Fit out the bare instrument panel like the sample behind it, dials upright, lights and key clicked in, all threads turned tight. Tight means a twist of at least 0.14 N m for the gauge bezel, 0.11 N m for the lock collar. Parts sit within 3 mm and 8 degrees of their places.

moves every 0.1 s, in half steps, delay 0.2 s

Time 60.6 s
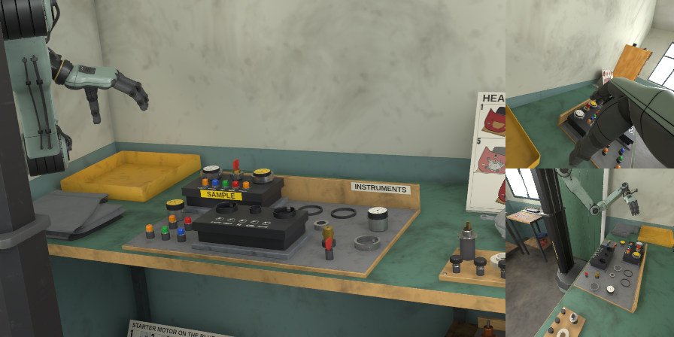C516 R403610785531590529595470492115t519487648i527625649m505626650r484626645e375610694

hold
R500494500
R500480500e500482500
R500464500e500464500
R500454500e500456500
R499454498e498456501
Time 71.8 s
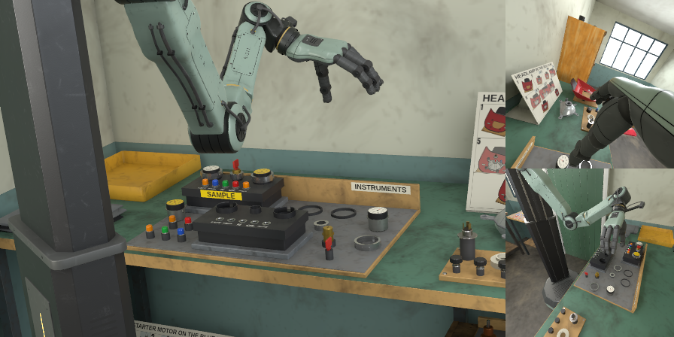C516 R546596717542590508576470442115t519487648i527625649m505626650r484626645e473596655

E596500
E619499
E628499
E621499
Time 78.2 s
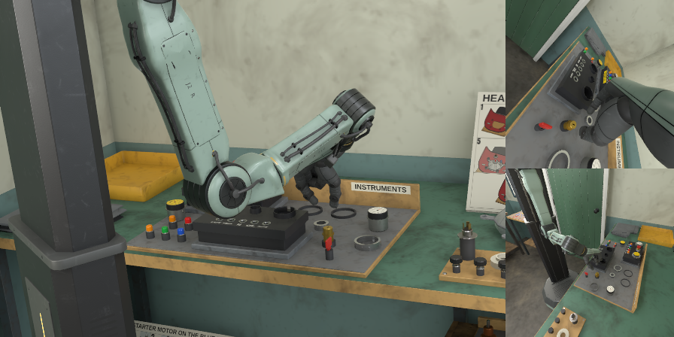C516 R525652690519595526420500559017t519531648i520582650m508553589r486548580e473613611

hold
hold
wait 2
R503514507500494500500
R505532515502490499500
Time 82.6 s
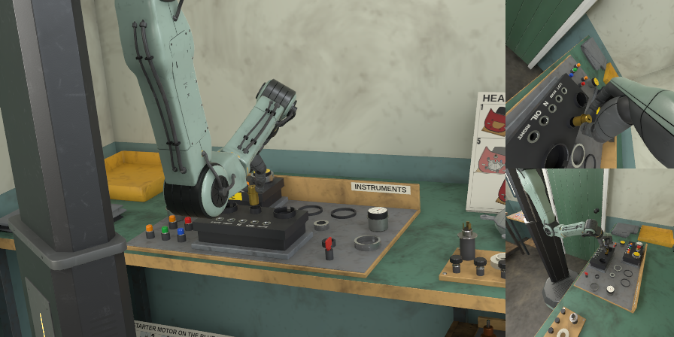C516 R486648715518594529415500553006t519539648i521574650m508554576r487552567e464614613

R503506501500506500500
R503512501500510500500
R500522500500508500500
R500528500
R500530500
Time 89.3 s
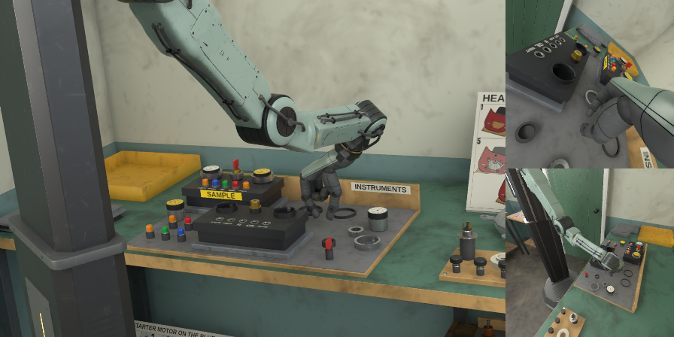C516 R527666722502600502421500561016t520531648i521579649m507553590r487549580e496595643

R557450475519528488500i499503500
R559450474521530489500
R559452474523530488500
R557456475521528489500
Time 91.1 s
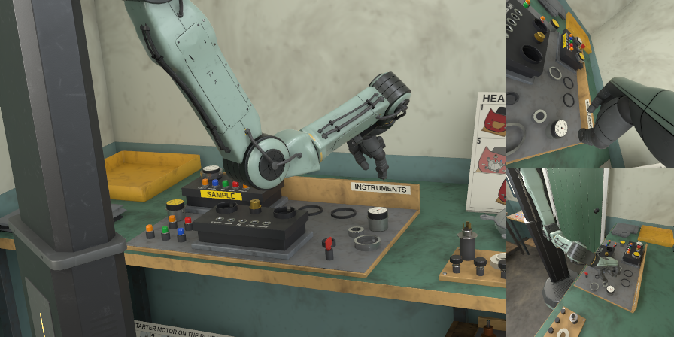C516 R555642711524593527450488586025t520526648i520587650m507553590r487548580e491605623

R464546477493470494500
R459550476492466492500
R462548477491466493500
R470538480491474495500
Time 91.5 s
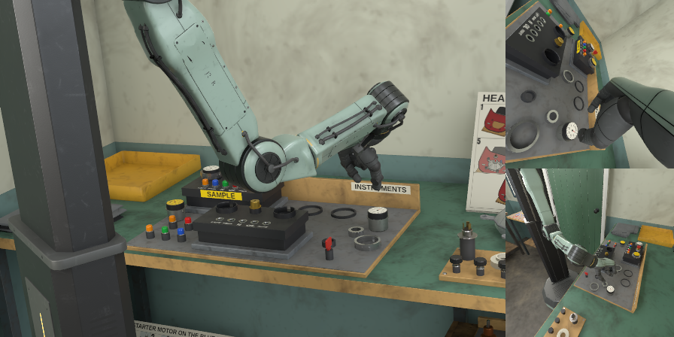C516 R547652706523593528433495574025t520526648i520587650m507553590r487548580e489607622

R478528485496484495500
R485518491497492499500
R491510495498496501500
hold
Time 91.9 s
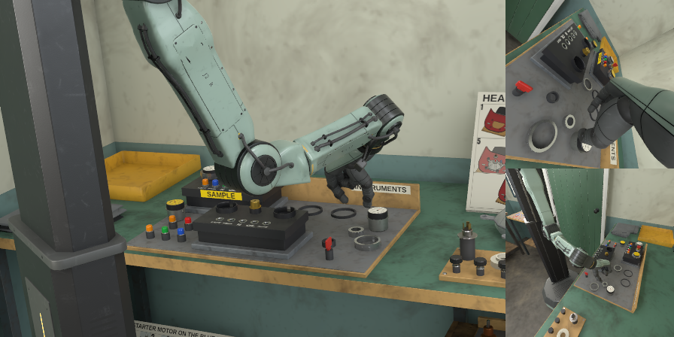C516 R542659703522594527423500564025t520526648i520587650m507553590r487548580e487607621

R499502498
hold
hold
hold
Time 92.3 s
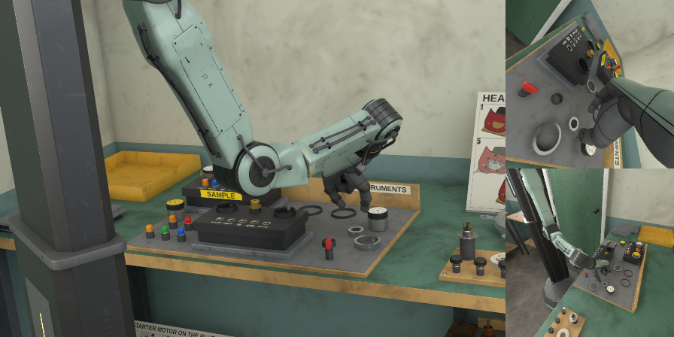C516 R541660703522594527422500563025t520526648i520587650m507553590r487548580e487608621

R502506505496500502500
R505512511492500506500
R506516515485500511500
R509520516480500515500
R509522516478500519500
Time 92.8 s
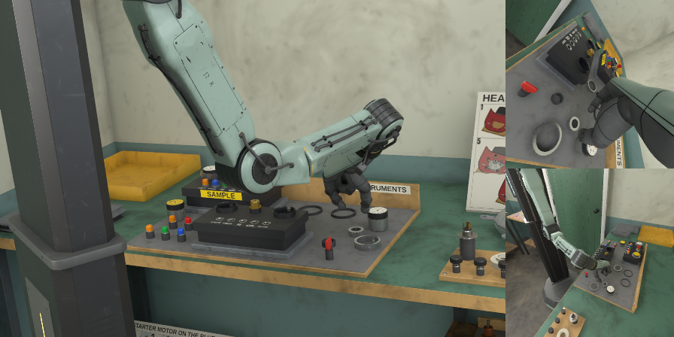C516 R542662704518596521422500563025t520526648i520587650m507553590r487548580e491605625

R508522514478500519500
R506526513481500517500
R504532509484500513500
R504532505488500507500
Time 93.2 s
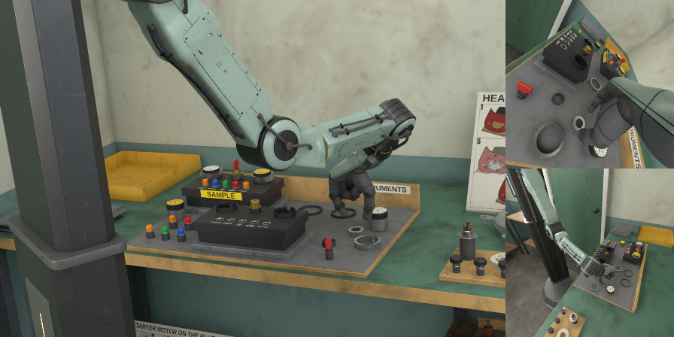C516 R543667707505600506422500563025t520526648i520587650m507553590r487548580e502595636

R500530500
R499522498t500504500i500497500
R499514498t500507500i500494500
R500506500t500505500i501491500
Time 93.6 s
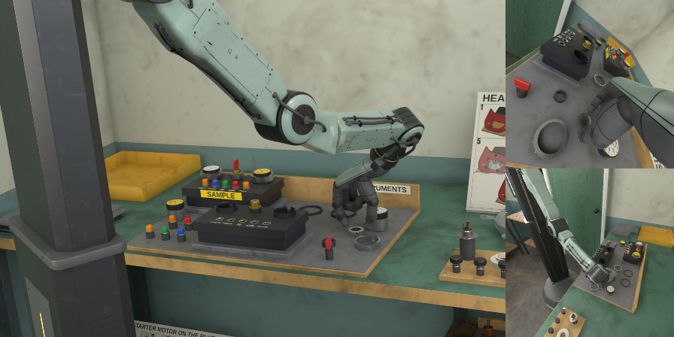C516 R543674707500600499422501563024t520526648i520586650m507553590r487548580e507590641

R500504500t500504500i500496500
Rt499500500i499500500
R500502500t500508498i500494498m501500498r500501498
Rt501515496i502486496m501500496r500500496
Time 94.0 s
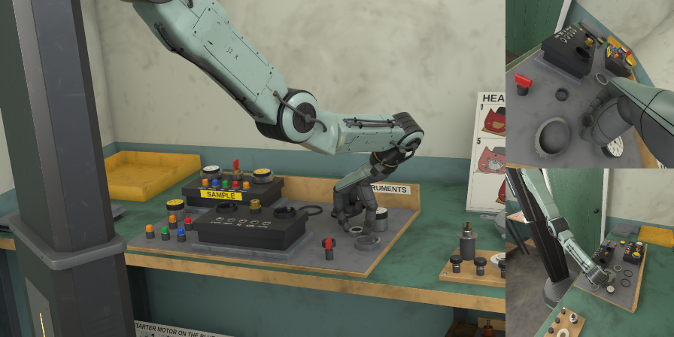C516 R543675707500600500422501563018t519530649i520582650m507552589r487548580e507590641

Rt502518495i503482495
Rm500500496r500500496
Rt502517496m500500496r500500497
Rm500500496r500500497
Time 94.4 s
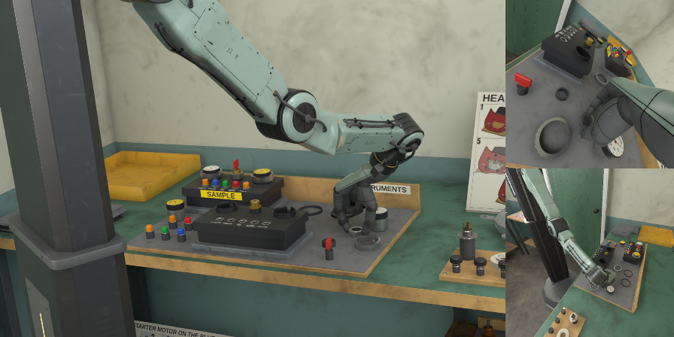C516 R543675707501600500422501563015t520533648i520581649m508553584r487548575e508590641

Rm500500496r500501497
hold
Rm500500496r500501497
hold
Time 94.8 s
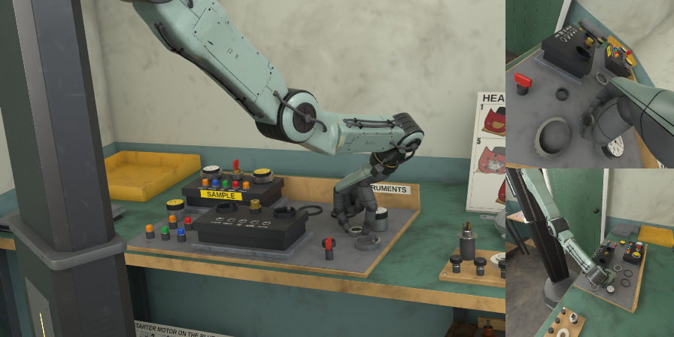C516 R543675707501600500422501563015t520533648i520581649m508553580r487549571e507590641

Rm500501497r500501497
R500494500
R500488500
R492470501501496502500r500501499
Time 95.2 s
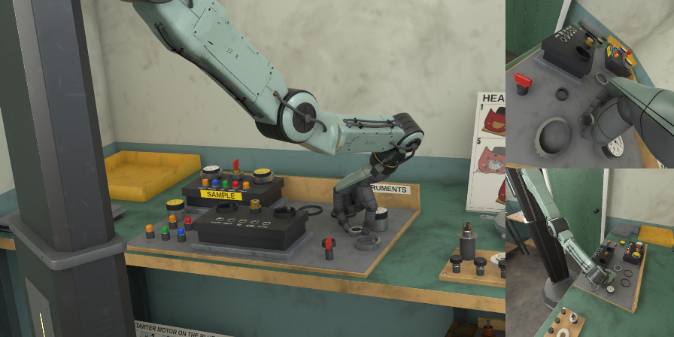C516 R543675707501600500422501563015t520533648i520581649m508554576r487550568e507590641

R479450502501492502500
R458438508500486500500
R430438511500478500500
R412444512500474500500
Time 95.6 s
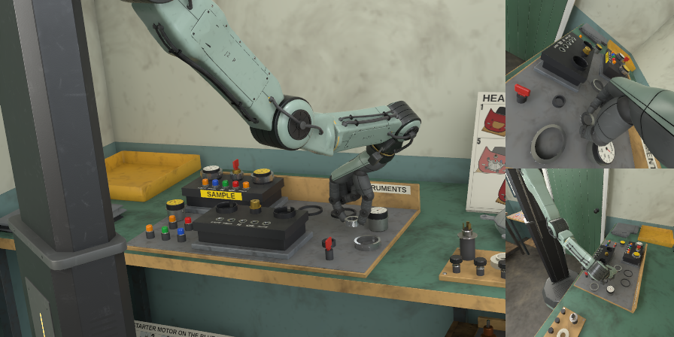C516 R539665708500600500419500558015t520533648i520581649m508554576r487551567e502594639

R402454515498472501500
R398464516498470501500
R396470517499468503500
R395474515499468503500
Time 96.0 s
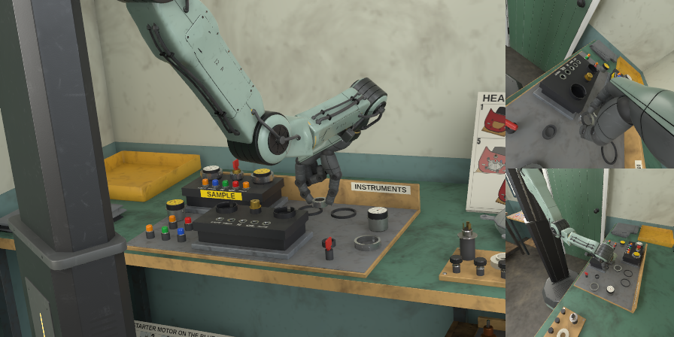C516 R518655711501600500408501540015t520533648i520581649m508554576r487551567e491600639

R393478516499472503500
R402484515499478503500
R416488513499482503500
R440494509501488502500
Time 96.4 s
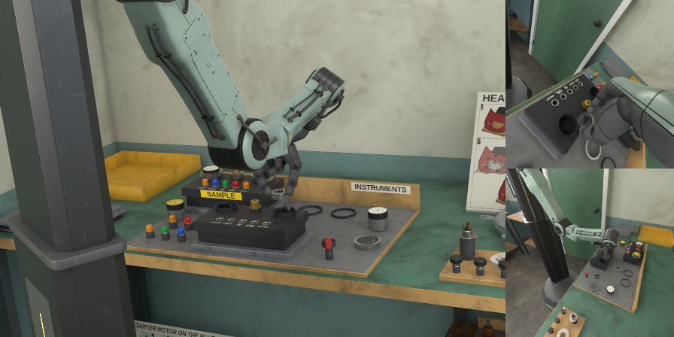C516 R493649715501600500402501518015t520533648i520581649m508554576r487551567e481602641

R465500504501494502500
R484504503
R496506502
hold
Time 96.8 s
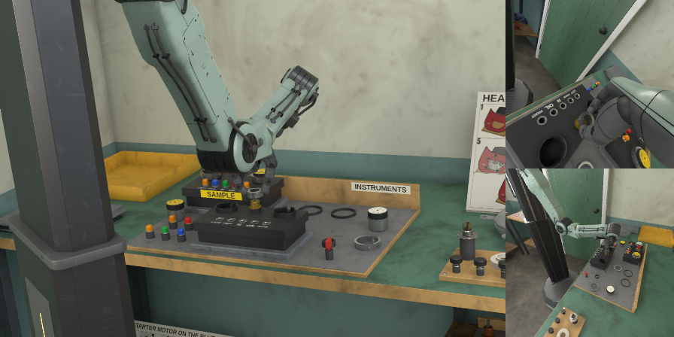C516 R486649716501600500401500514015t520533648i520581649m508554576r487551567e478603641

R500502500
hold
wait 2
R499504498
R499510498
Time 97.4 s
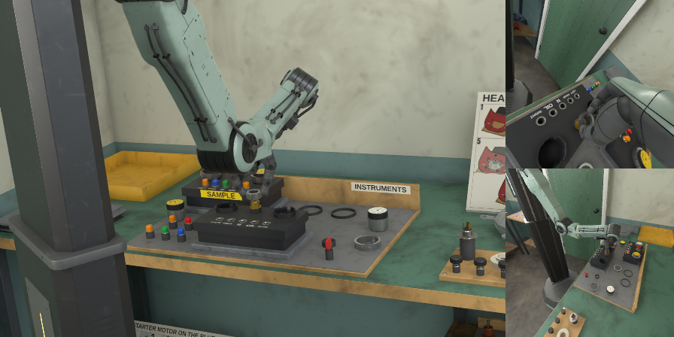C516 R486650716500600500401500514015t520533648i520581649m508554576r487551567e478603641

R499518498
R500524500
R500524500
R500518500
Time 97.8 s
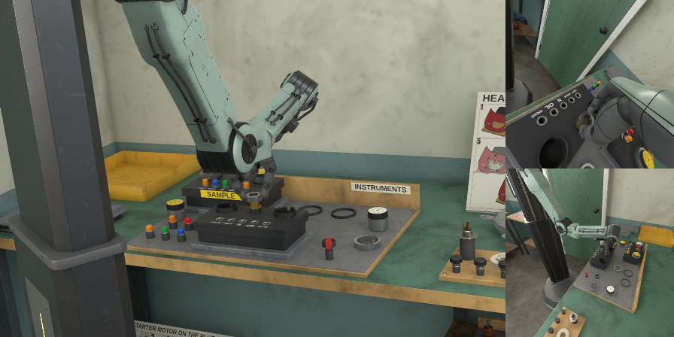C516 R486654715500600500401500514015t520533648i520581649m508554576r487551567e477603641

R500512500
R502508499
hold
hold
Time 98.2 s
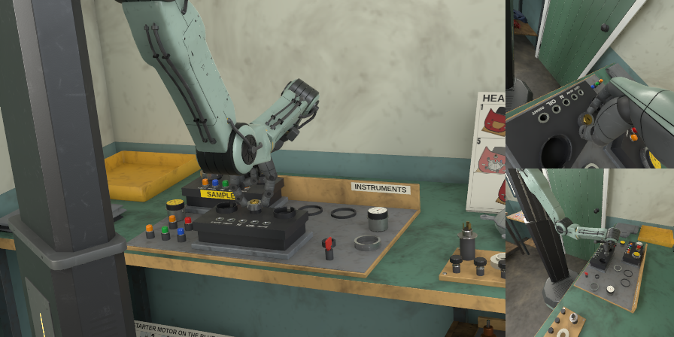C516 R486657715500600500401500514016t520532648i521580649m508554576r487551567e477603640

R500502500500522500500
R500502500500548500500
R500502500500570500500
R500502500500584500500
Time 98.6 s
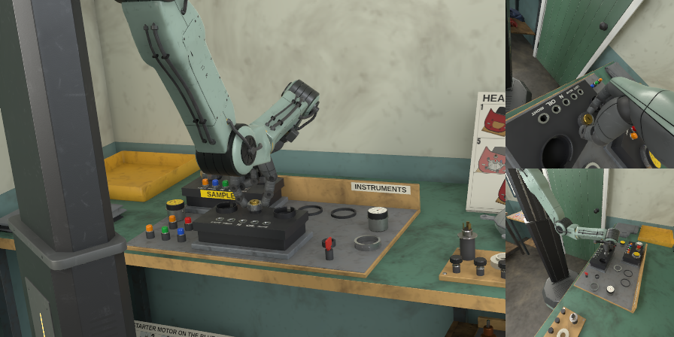C516 R486657716500600500403500525016t520532648i521580649m508554576r487551567e476606636

R500502500500588500500
R500502500502584499500
R500502500502578499500
R500502500502572499500
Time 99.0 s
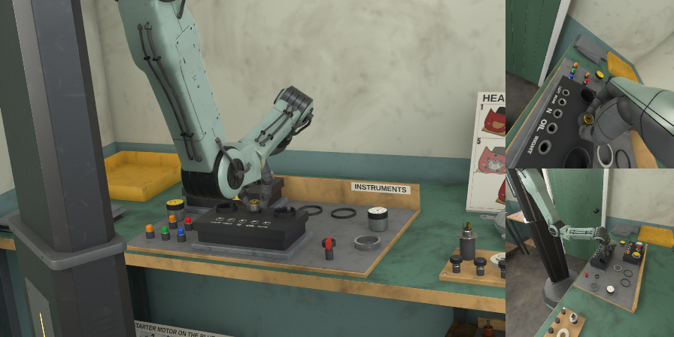C516 R486657715500600499436501577016t520532648i521580649m508554576r487551567e467612620

R500502500502570499500
R500502500502566499500
R500502500502562499500
R500502500500560500500
